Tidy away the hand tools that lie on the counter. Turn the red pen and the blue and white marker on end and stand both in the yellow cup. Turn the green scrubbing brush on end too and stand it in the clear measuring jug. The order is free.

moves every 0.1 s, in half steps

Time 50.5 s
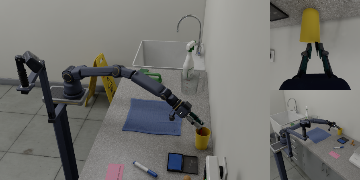C533 R576734527573553457547507588022e473691592

R490460518
R484442525505504497500e492440533
R478436525512508495500e489438538
R474446517519514493500e487448530
R473464507526520491500
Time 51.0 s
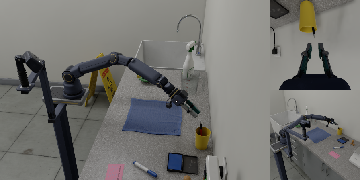C533 R571719533572555457554495584022e470676599

R471476500529522488500
R468484495529522488500
R467490490527522487500
R466496488527524487500
R467502484529524488500
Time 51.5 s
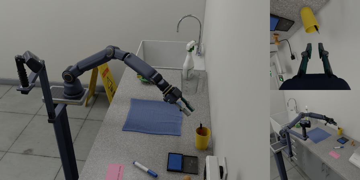C533 R562716530569558456569467565022e466667602

R468504482526522489500
R468506482526522489500
R468508482527524487503
R468508482527524487500
R468508482526524489505
